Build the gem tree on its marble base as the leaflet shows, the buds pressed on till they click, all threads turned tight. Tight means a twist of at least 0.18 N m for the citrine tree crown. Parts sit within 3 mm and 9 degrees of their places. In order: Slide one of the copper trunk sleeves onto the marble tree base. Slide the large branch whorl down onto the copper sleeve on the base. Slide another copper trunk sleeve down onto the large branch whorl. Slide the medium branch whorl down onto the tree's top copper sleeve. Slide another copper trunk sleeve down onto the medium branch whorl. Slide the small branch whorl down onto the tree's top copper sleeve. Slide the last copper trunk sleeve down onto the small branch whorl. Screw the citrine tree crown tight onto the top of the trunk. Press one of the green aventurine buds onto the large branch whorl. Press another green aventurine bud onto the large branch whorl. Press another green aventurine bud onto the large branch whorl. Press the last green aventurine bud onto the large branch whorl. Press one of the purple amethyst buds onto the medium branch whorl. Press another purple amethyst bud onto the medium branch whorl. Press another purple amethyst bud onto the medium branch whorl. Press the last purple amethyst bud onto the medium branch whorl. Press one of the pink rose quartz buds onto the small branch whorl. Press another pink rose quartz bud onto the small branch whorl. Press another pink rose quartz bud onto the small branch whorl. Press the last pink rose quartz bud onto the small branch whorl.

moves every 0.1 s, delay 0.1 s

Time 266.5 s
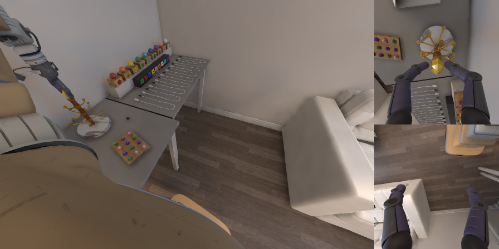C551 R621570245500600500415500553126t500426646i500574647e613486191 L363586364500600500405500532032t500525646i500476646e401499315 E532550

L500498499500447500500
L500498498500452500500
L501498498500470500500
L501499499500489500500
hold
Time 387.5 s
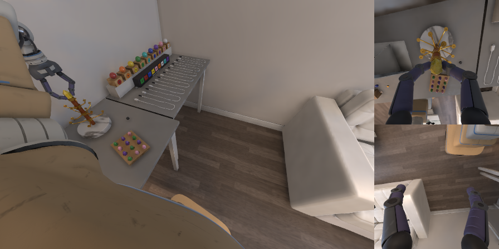C551 R621569245500600500415500553126t500426646i500574647e613487190 L364586364500600500551500586015t500516645i500484646e402510321 E532550

L501498497500528500500
L501498497500533500500e500501500
L501498497500531500500
L501498497500520500500
hold
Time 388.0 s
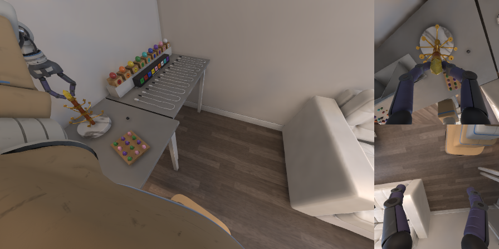C551 R621569245500600500415500553126t500426646i500574647e613486190 L364586364500600500584500555015t500516645i500484646e402511322 E532550

Le501498500
hold
hold
Lt500477488i500534481
Lt500492497i500513496
Lt500501500i500499500
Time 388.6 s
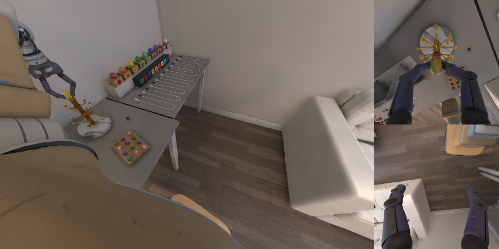C551 R621569245500600500415500553126t500426646i500574647e613486190 L364586364500600500584501554017t500517646i500484647e402510322 E532550

Lt500503500i500497500
Lt500504500i500495500
Lt500510500i500489500
Lt500510500i500491500
L500498499t500506500
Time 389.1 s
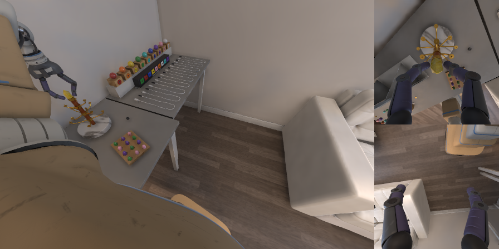C551 R621569245500600500415500553126t500426646i500574647e613486191 L364586364500600500584501554036t500527646i500474647e402510322 E532550

Lt500501500i500498500
hold
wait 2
L501498498501491500500
L501498498501483500500
L500498499500487500500
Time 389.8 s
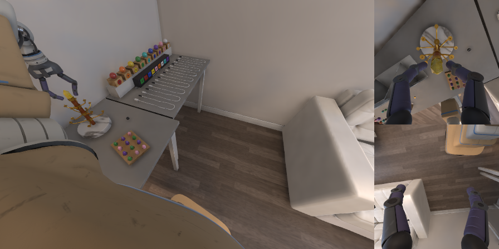C551 R621569245500600500415500553126t500426646i500574647e613486191 L364586364500600500579500561039t500528646i500472647e403509322 E532550

hold
hold
hold
L501498498t500495500i500505500
hold
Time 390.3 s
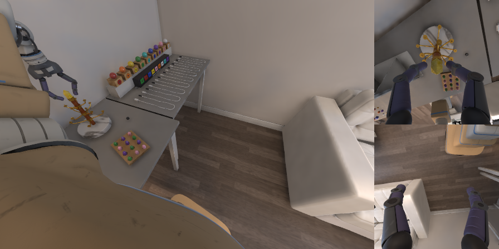C551 R621569245500600500415500553126t500426646i500574647e613486191 L364586364500600500574500567034t500526646i500474647e402509321 E532550

Lt500495500i500505500
Lt500495500i500505500
Lt500495500i500505500
Lt500495500i500505500
Lt500495500i500505500
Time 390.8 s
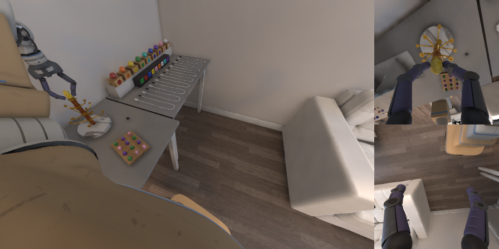C551 R621569245500600500415500553126t500426646i500574647e613486191 L364586364500600500574500567020t500519646i500482647e402509321 E532550

Lt500500499i500505500
Lt500499499i500502499
Lt500487495i500518492
Lt500475489i500533482
Lt500468483i500542473
L500498498500496500500t500470483
L500498498500480500500i500542473
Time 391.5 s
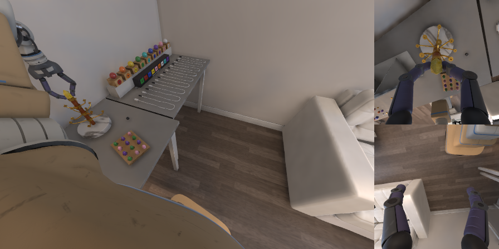C551 R621569245500600500415500553126t500426646i500574647e613486191 L364586364500600500573500569015t500516645i500484646e402509321 E532550

L500497498501462500500
L500497498501453500500
L500497498500452500500
L500497497500452500500
L500497497500452500500
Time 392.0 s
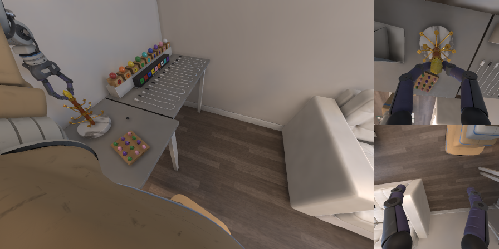C551 R621569245500600500415500553126t500426646i500574647e613486191 L364586364500600500492500600015t500516645i500484646e404504320 E532550

L500497497500452500500
L500497497500454500500
L500497497500471501500
hold
L501497497500498500500
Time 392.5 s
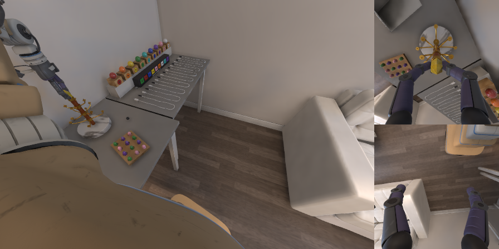C551 R621569245500600500415500553126t500426646i500574647e613486190 L364586364500600500443499582015t500516645i500484646e404501318 E532550

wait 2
Lt500477489i500533482
Lt500492497i500512496
Lt500501500i500499500
L500498497t500503500i500497500
Lt500504500i500495500
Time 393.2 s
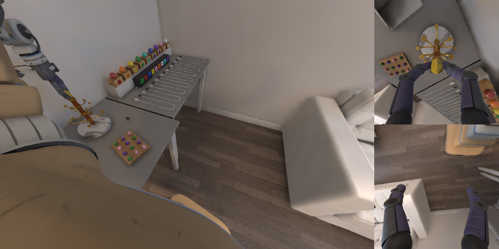C551 R621569245500600500415500553126t500426646i500574647e613486190 L364586364500600500443500582019t500519646i500484646e404501318 E532550

Lt500509500i500488500
Lt500510499i500491500
Lt500506500
Lt500501500i500498500
hold
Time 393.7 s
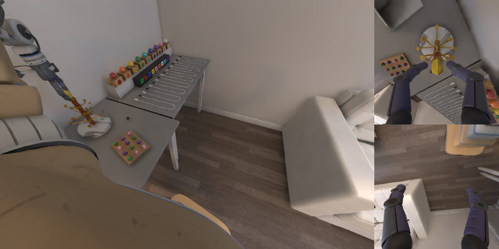C551 R621569245500600500415500553126t500426646i500574647e613486191 L364586364500600500443500582038t500528646i500473646e404501318 E532550

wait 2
L500494498t500495500i500504500
L500489498t500497499i500505499
L500484498t500487496i500519494
L498481497t500495499i500507498
L492486493t500487496i500517494
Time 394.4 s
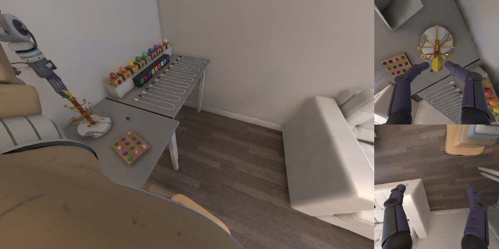C551 R621569245500600500415500553126t500426646i500574647e613486191 L363580364500600500443500582016t500519644i500486643e404499317 E532550

L485496490500501500500t500505503i500491504
L479513486
L476528484500502500500
L478540485i500495501
L481545487500501501500t500501500
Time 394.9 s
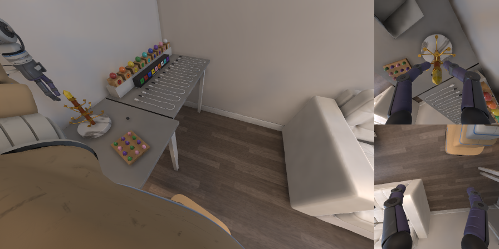C551 R621569245500600500415500553126t500426646i500574647e613486191 L353591357501600500445500584029t500523646i500478647e396506316 E532550

L486543489500501501500
L490536491
L493526494
L496515496
L499506498501501500500
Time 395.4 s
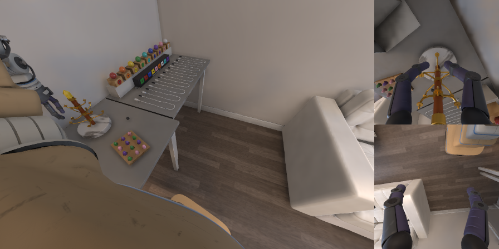C551 R621569245500600500415500553126t500426646i500574647e613486191 L347608354500600500446500584030t500524646i500477647e392518317 E532550

hold
L501498499
hold
L501499498
L500505498
L500512499
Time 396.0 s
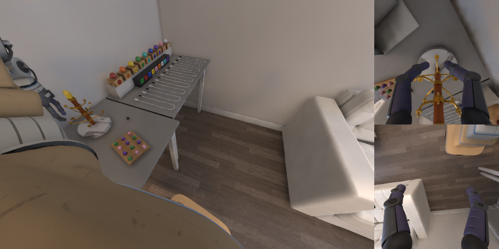C551 R621569245500600500415500553126t500426646i500574647e613486191 L347610354500600500447500584030t500524646i500477647e391519317 E532550

L500518499
L501521499
L500516498
L500510498
L500504498
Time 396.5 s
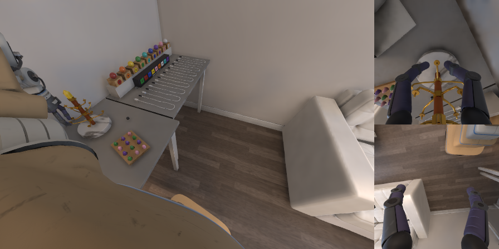C551 R621569245500600500415500553126t500426646i500574647e613486191 L347620354500600500446500584030t500524646i500477647e390526317 E532550

hold
L501498499
hold
hold
hold
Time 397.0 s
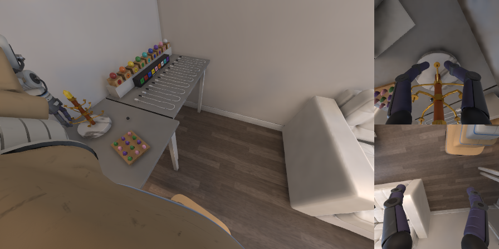C551 R621569245500600500415500553126t500426646i500574647e613486191 L347621354500600500446500584029t500523646i500477647e390526318 E532550

Lt500494500i500505500
hold
Lt500494500i500505500
Lt500494500i500505500
Lt500494500i500505500
Lt500494500i500505500
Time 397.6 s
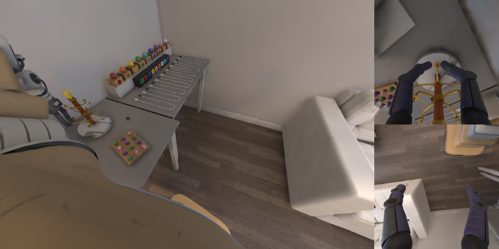C551 R621569245500600500415500553126t500426646i500574647e613486191 L347621354500600500446500584013t500515646i500484647e390526318 E532550

Lt500500499i500505500
Lt500498499i500501500
Lt500492497i500509496
Lt500485494i500516492
Lt500483492i500521489
Li500521490
Lt500484493
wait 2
L501498498500499500500
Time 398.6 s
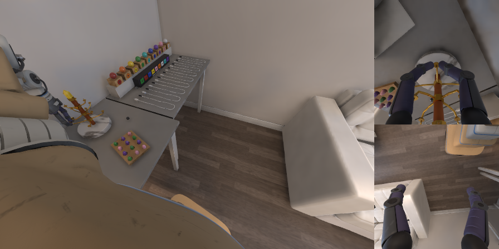C551 R621569245500600500415500553126t500426646i500574647e613486191 L347621354500600500446500584008t500512646i500487646e390526317 E532550

L502498497500497500500
L502498496500496500500
L503498495500495500500
L503498495500495500500
L502498496500497500500
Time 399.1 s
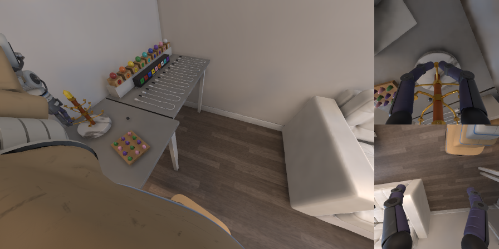C551 R621569245500600500415500553126t500426646i500574647e613486191 L348621353500600500441500581008t500512646i500488646e391524318 E532550

hold
hold
L502498496500498500500
L503498496500497500500
L502498496
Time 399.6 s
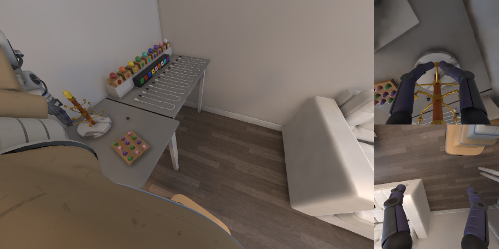C551 R621569245500600500415500553126t500426646i500574647e613486191 L348621352500600501438499578008t500513646i500488646e392523318 E532550

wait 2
Lt500492497i500510496
Lt500501500i500501500
Lt500502500i500498500
Lt500503499i500495500
Lt500509499i500488500
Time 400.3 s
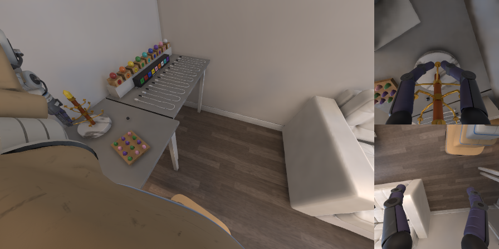C551 R621569245500600500415500553126t500426646i500574647e613486191 L349620352500600501438499578014t500518647i500487646e391523318 E532550

Lt500509499
Lt500508499i500493501
Lt500502500
Lt500499500
Li500499500
hold
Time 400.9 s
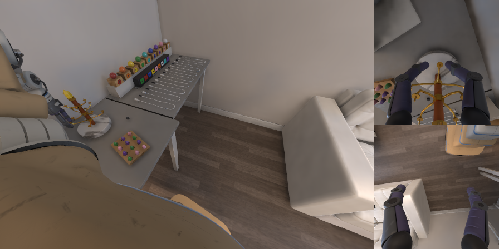C551 R621569245500600500415500553126t500426646i500574647e613486191 L348621352500600500438500578032t500525646i500476647e391524318 E532550

Lt500499500
hold
L500498499500501500500
L499498500500503500500
L498498501500505500500
L498498502500506500500
L499498502500504500500
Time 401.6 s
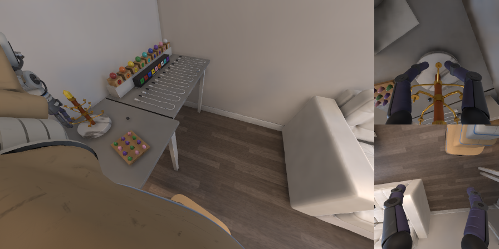C551 R621569245500600500415500553126t500426646i500574647e613486191 L348621353500600500443500582032t500525646i500476647e391525318 E532550

hold
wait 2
Lt500495500i500505500
hold
Lt500495500i500505500
Lt500495500i500505500
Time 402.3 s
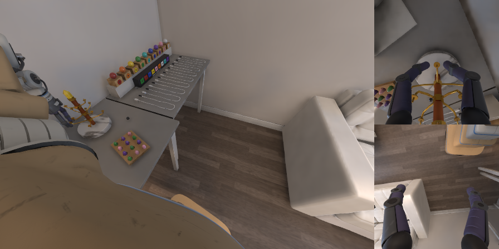C551 R621569245500600500415500553126t500426646i500574647e613486191 L348621353500600500444500583024t500520646i500480647e390526318 E532550

Lt500495500i500505500
Lt500495500i500505500
Lt500495500i500505500
Lt500495500i500505500
Lt500501500i500505500
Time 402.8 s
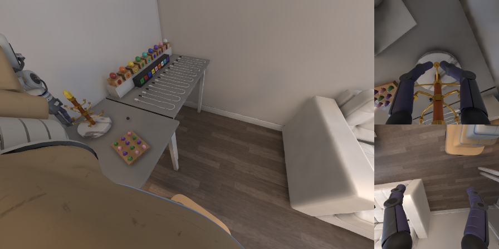C551 R621569245500600500415500553126t500426646i500574647e613486191 L348621353500600500444500583011t500514647i500486647e391526318 E532550

Lt500495498i500508497
Lt500488494i500516492
Lt500483492i500521489
hold
Lt500484493i500521490
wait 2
L501498498
L502498497500498500500
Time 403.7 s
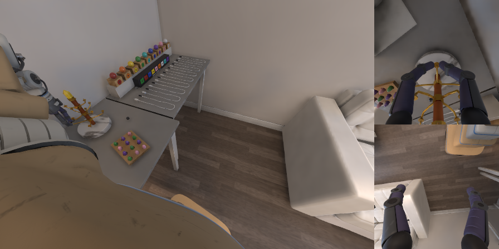C551 R621569245500600500415500553126t500426646i500574647e613486191 L348621353500600500444500583008t500513646i500488646e391526318 E532550

L502497497500497500500
L502497496500496500500
L503498496500495500500
L503498496500495500500
L503498496500496500500
